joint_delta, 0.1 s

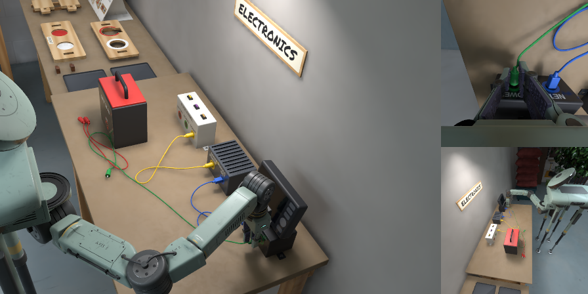R joints 66 98 -79 86 -85 96 -161, 766 -209 58, 10 0 -100, -5 100 0, 15. Torso joints 592. Base. Camera 215 -859 1146, 39 65 -66, 89 -44 10

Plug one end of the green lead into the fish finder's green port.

R486500497480494493494485 B500500500
